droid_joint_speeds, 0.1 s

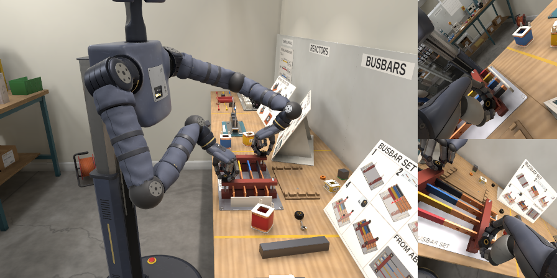R joints 24 21 -69 127 -4 -101 67, 364 -19 942, 0 0 -100, 100 5 0, 20, tips 14 29 124, 23 65 125, 6 63 125, -10 42 56, -22 42 51. L joints 67 34 -84 70 98 -106 -140, 480 240 941, 0 0 -100, 100 5 0, 22, tips 14 -28 124, 24 -65 125, 6 -65 125, -10 -43 56, -22 -42 51. Torso joints 819. Base. Camera 559 -986 1464, -24 90 -36, 97 25 -1

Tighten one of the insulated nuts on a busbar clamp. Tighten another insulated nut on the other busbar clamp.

[0.02, 0.03, 0.01, 0.00, 0.06, 0.08, -0.06, 0.93, -0.028, -0.069, 0.020, 0.001, 0.040, 0.010, -0.010, 0.019, 0.011, 0.000, 0.000, 0.000, 0.000, 0.000, 0.000, -0.01, -0.01, 0.02, -0.02, 0.02, 0.01, 0.08, 0.91, -0.010, 0.089, 0.020, 0.010, -0.029, 0.019, 0.008, -0.030, 0.010, 0.000, 0.000, 0.000, 0.000, 0.000, 0.000, 0.000, 0.000, 0.000, 0.00]
